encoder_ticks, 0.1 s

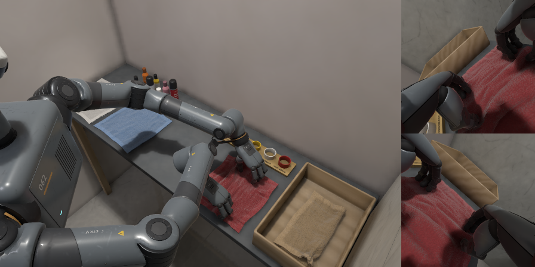R joints 74 11 -84 70 -137 93 -62, 519 77 17, 1 -1 -100, 77 -64 1, 23, tips 18 32 121, 26 69 123, 6 74 124, -15 73 121. L joints 37 47 -43 84 73 -50 -23, 640 197 18, 1 -1 -100, -64 77 -1, 48, tips 16 -14 123, 27 -80 125, 6 -76 124, -15 -76 121. Torso joints 666. Base. Camera 465 -453 933, 1 69 -72, 100 -6 -4
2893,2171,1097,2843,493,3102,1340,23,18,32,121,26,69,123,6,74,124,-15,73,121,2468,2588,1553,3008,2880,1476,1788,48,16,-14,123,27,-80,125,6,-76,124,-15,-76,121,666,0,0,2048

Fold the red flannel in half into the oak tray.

2892,2166,1096,2835,493,3100,1338,0,19,48,116,25,57,120,6,65,122,-14,68,121,2467,2586,1551,3001,2883,1477,1783,33,18,-30,121,26,-72,124,6,-72,124,-15,-72,121,666,0,0,2048
